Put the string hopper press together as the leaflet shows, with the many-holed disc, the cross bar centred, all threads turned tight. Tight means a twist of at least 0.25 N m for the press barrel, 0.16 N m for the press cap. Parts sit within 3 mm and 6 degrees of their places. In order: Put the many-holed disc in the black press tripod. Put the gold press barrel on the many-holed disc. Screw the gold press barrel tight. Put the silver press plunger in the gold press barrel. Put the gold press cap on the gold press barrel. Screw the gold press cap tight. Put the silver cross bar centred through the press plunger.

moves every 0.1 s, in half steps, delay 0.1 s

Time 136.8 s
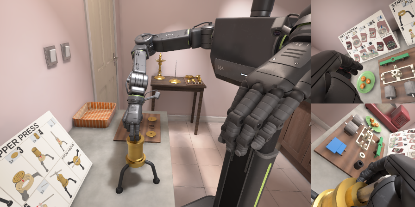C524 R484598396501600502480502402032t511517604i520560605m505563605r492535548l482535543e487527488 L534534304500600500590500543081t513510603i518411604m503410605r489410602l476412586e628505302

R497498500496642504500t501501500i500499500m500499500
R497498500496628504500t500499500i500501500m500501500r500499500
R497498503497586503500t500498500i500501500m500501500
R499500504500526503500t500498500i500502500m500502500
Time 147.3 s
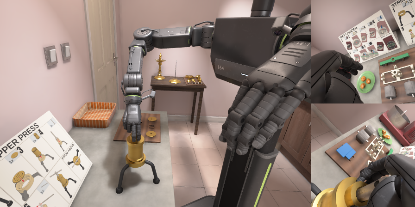C524 R484599396500600502497502400032t510518604i521561605m505563605r492535548l482534543e486521486 L534534304500600500590500543081t513510603i518411604m503410605r489410602l476412586e628505302

R497498500496572502500
R502500504500490500500
R502500504t508513498i498497500r500501499
hold
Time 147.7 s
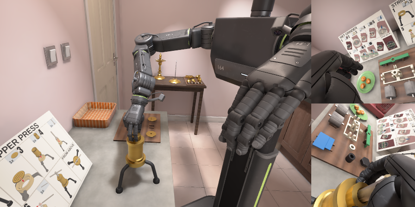C524 R485599396500600502476502403032t511518604i520561605m505564605r491535547l482535543e486523487 L534534304500600500590500543081t513510603i518411604m503410605r489410602l476412586e628504302

hold
Rt503512498i499495499
R503500503500498500500t501509498i499496499m500494498
R500500503497494500500t500503500i500498500m500498500
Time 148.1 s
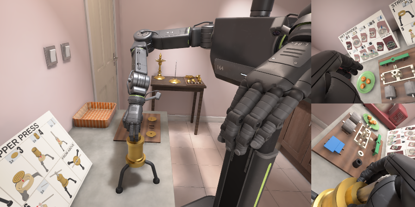C524 R484599396500600502485502401032t514518604i520561605m505564605r491536547l482535543e486522486 L534534304500600500590500543081t513510603i518411604m503410605r489410602l476412586e629505302

R500498503497490500500t500499500i500501500m500501500
R499498504497488500500t500499500i500502500
R500498503497490500500t500498500i500502500m500502500
R499498501499492501500t500497500i500502500m500502500
